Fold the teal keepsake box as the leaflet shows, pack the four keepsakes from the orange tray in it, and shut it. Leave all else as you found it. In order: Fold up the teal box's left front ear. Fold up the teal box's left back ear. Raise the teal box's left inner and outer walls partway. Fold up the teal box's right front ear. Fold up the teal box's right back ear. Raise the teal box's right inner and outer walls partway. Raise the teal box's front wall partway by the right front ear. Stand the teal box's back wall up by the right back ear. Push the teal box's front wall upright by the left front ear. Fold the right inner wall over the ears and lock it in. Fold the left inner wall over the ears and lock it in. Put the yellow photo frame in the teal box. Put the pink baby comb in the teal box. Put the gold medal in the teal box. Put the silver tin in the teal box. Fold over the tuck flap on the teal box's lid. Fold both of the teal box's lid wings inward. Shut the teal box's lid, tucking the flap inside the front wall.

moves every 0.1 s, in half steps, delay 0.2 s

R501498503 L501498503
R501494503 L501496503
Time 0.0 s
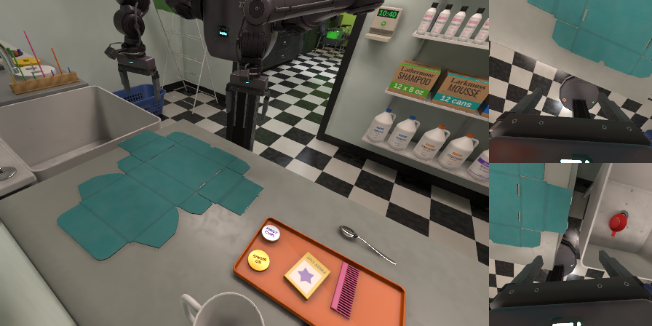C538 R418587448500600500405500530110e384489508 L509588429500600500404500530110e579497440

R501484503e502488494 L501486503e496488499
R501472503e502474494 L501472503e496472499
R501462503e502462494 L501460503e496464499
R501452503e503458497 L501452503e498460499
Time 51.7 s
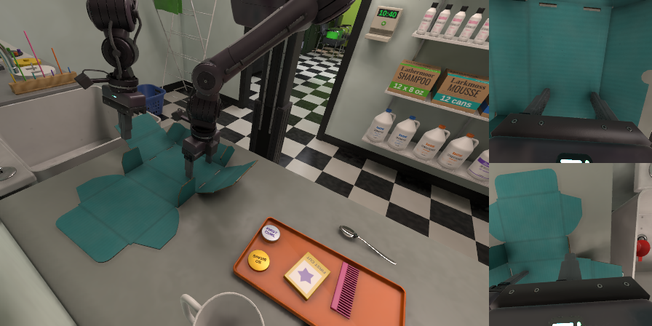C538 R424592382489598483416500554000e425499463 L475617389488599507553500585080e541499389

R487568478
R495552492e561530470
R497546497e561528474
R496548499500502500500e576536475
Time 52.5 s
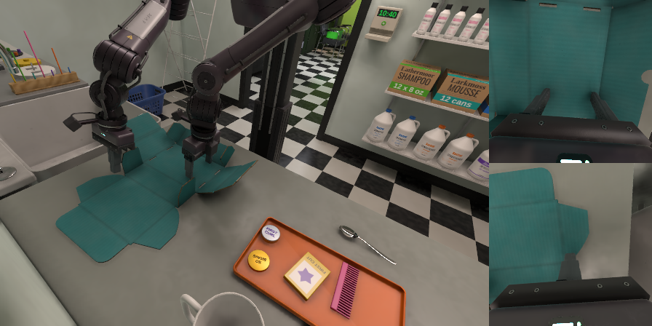C538 R420612375489598482416500554000e452513451 L475617389488599508553500585080e541499390

hold
hold
hold
hold
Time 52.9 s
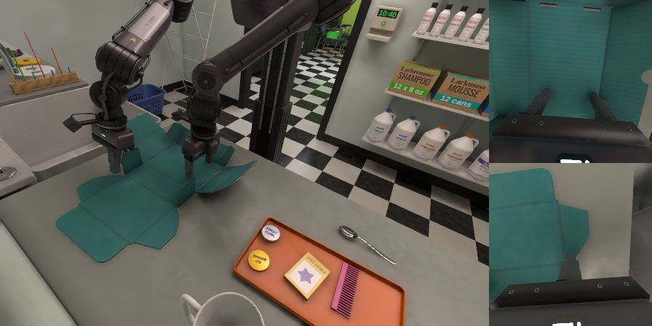C538 R420613375489598482416500554000e453513451 L475617389488599508553500585080e541499390

R507508515
R513502518500496500500
R508486512
R507484509
R507484509
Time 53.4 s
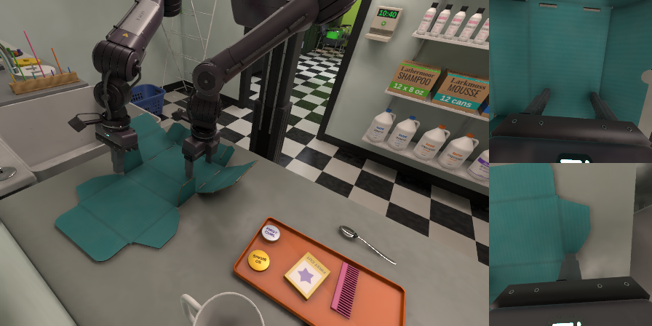C538 R421612377489598482415500552000e442510454 L475617389488599507553500585080e541499389

R508482512
R510478514e469490518
R512474519
R515474527
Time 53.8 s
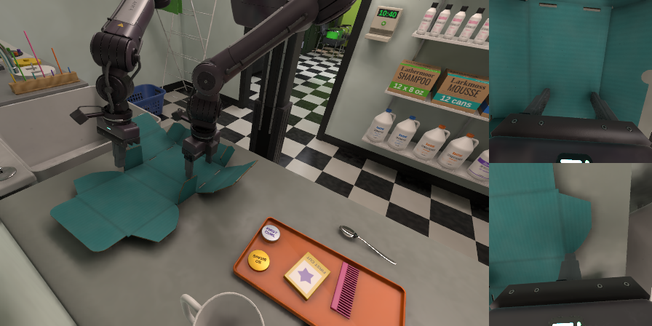C538 R423608378489598481415500552000e435506458 L475617389488599508554500584080e541499390

R518478531
R523482536
R524488539
R525494542
